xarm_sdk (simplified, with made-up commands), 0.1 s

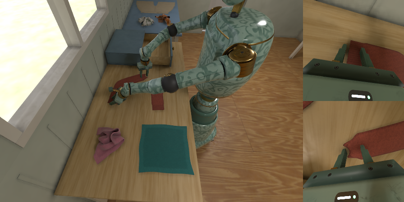R 523 -125 14, 7 4 -100, 88 47 8, 42. L 718 165 19, 67 -11 -74, -8 -99 8, 42. Base. Camera 419 797 813, 3 -63 -77, -100 -6 2
right.set_servo_cartesian([523.2, -125.4, 14.4, 175.5, -0.3, 118.3])
right.set_gripper_position(325)
left.set_servo_cartesian([718.4, 164.7, 18.7, 174.0, -42.3, -0.6])
left.set_gripper_position(324)
base.move(0.0, 0.0, 0.0)

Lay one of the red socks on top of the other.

right.set_servo_cartesian([523.4, -125.5, 12.2, 175.1, -0.5, 118.4])
right.set_gripper_position(324)
left.set_servo_cartesian([719.6, 163.6, 17.4, 173.9, -42.2, -0.6])
base.move(0.0, -0.1, 0.0)
